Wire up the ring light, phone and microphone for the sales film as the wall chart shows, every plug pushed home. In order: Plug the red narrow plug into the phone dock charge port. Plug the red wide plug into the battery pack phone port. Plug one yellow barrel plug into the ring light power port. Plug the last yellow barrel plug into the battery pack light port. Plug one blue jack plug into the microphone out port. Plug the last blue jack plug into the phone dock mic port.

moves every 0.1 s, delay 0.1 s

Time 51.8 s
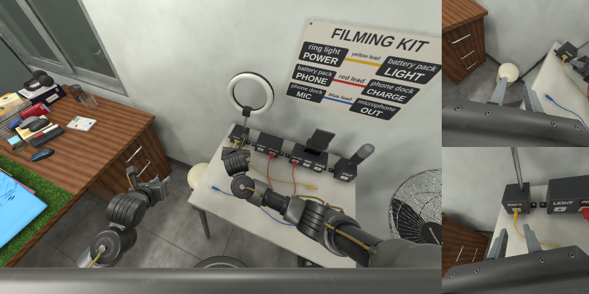C552 R517667370503566575599508489033e573637279 L445653330511566574599484499034e397639228 E500552

R531503453495496508500e531519440
R537496453497496506500e532514438
R542489454499497504500e532509438
R545483457501497502500e531504440
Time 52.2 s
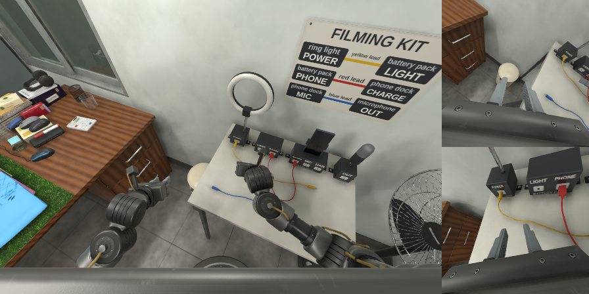C552 R533667349491570571598519494033e585643255 L445654330511566574599484499034e397639228 E500552

R544478460503497500500e529499443
R539476465504497498500e526495450
R533476470504497497500e522493458
R525480477503498497500e517494468
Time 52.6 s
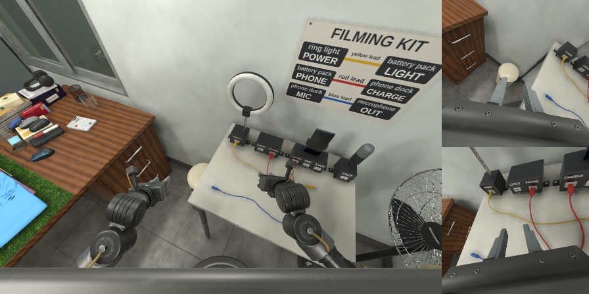C552 R547659336489568573598518499033e596641234 L445654330511566574599484499034e397639228 E500552

R517485484502498498500e511495477
R510492491e506497487
R504497497501500499500e501499494
Re499500499
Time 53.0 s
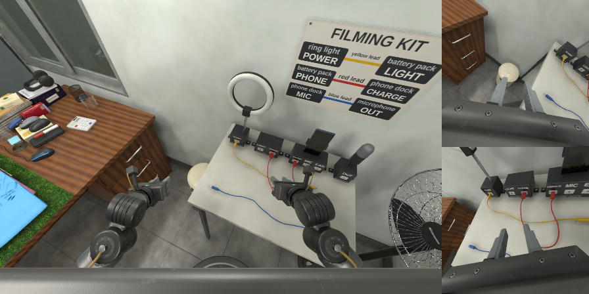C552 R554653330489566574599515501033e600640228 L445653330511566574599484499034e397639228 E500552

hold
hold
hold
B500500497
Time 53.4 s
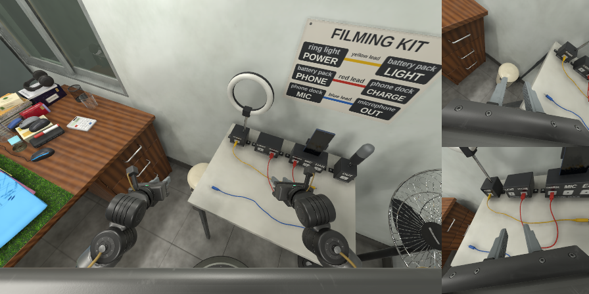C552 R553653330489566575599515501033e600640228 L445654330511566574599484499034e397639228 E500552

B500500491
B500500481
R501500499 B500500470
L501500500 B500500460
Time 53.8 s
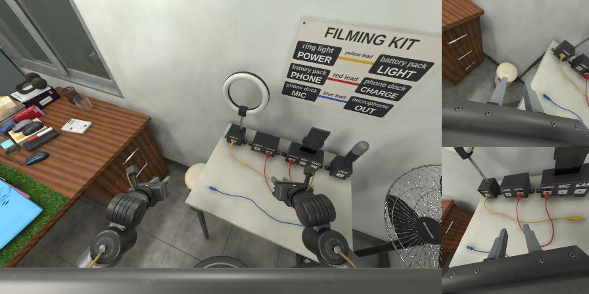C552 R554653330489566575599515501033e600640228 L446654330511566574599484499034e398639228 E500552

B500500452
R501500500 L501500500 B500500445
B500500438
B500500432
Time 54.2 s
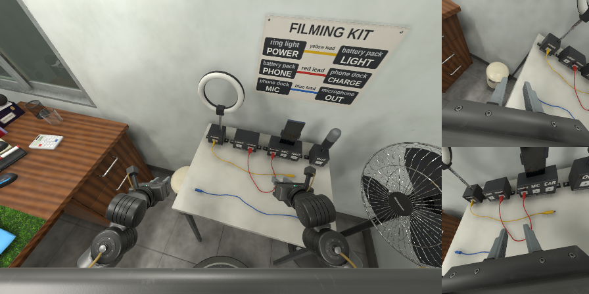C552 R554653330489566575599515501033e600640228 L446654330511566574599484499034e398639228 E500552

L501500501 B500500426
B500500421
R501500499 B500500417
B500500416
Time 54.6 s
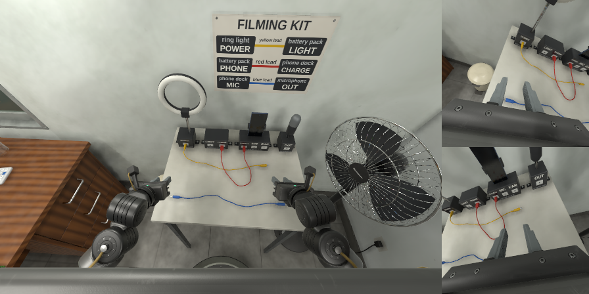C552 R554653330489566575599515501033e600640228 L446654330511566574599484499034e399639228 E500552

B500500415
B500500414
B500500415
B500500418
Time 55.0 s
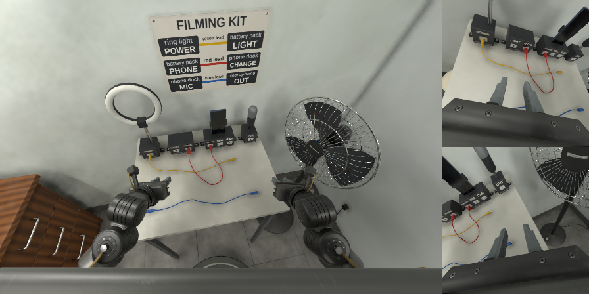C552 R554653329489566575599515501033e600639227 L446654330511566574599484499034e399639228 E500552

B500500421
B500500425
B500500431
B500500437
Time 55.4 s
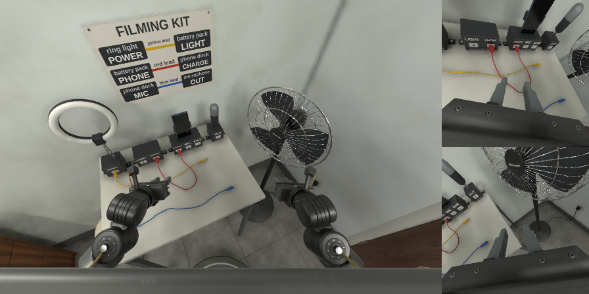C552 R554653329489566575599515501033e600639228 L446654330511566574599485499034e398639228 E500552

B500500444
R499500501 L499499499 B500500452
B500500460
B500500469
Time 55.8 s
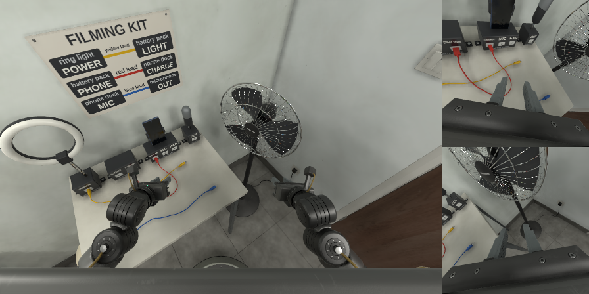C552 R554653330489566575599515501033e600640228 L446654330511566574599485499034e398639228 E500552

B500500479
B500500489
R499500500 L499500499
hold
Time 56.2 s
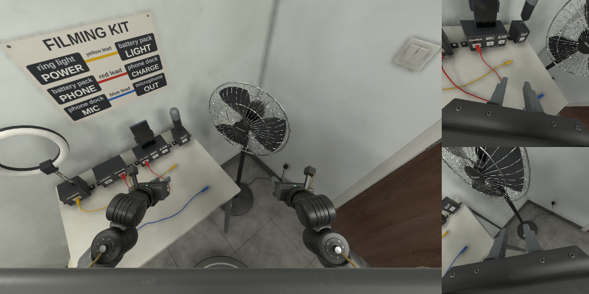C552 R554653330489566575599515501033e599640228 L445654330511566574599485499034e398639228 E500552

hold
hold
hold
L500504507501505501500
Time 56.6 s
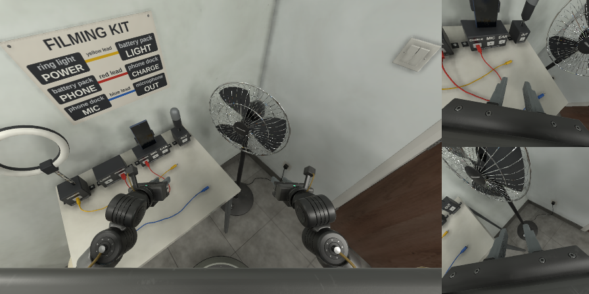C552 R554653330489566575599515501033e599640227 L446654330511566574599484499034e397639228 E500552

L497510514502510502500
L490519522502516504500
L489525526501521504500
L488528529501524505500
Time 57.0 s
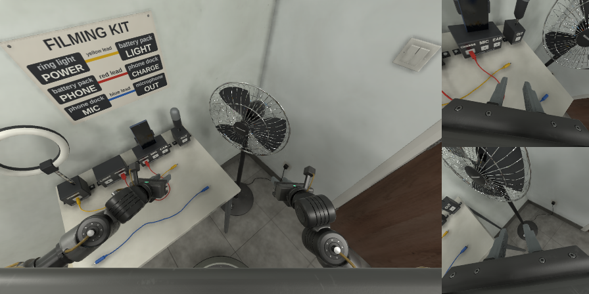C552 R554653330489566575599515501033e600640227 L444660337522564573597490479034e374624245 E500552

L489529529501525505500
L489528529502525505500
L489524527502523505500
L490518521501518504500
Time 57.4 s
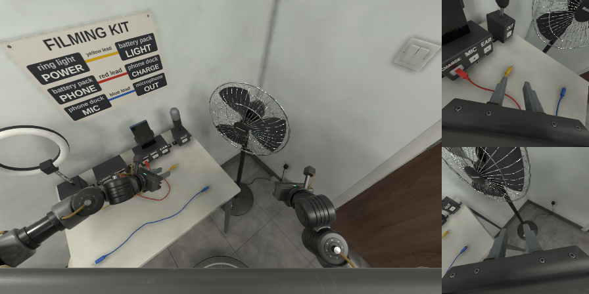C552 R553653330489566575599515501033e599640227 L439671349540565565586498449034e368616257 E500552

L493512514501512503500
L497507506500506501500
L500502503500503500500
hold
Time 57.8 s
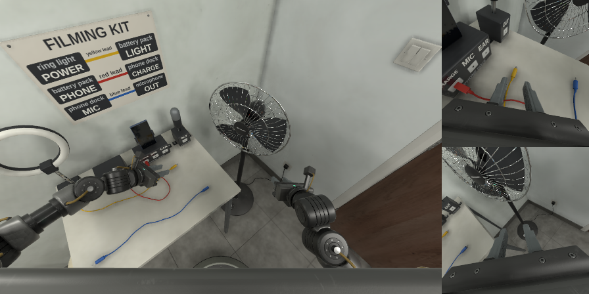C552 R554653330489566575599515501033e599640227 L437674353546565560579500439034e368615261 E500552

hold
hold
L503505505
L507510511
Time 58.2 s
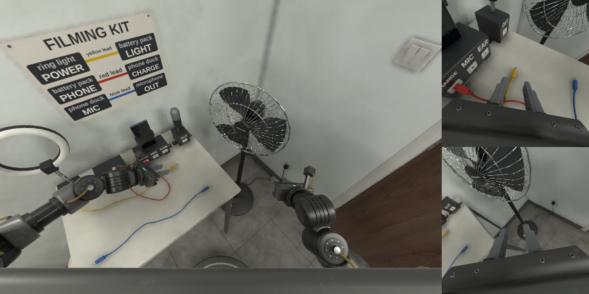C552 R554653330489566575599515501033e599640227 L438675354546565560579500439034e369615262 E500552

L511514516
L512516518500501501500
L511516516
L509514514
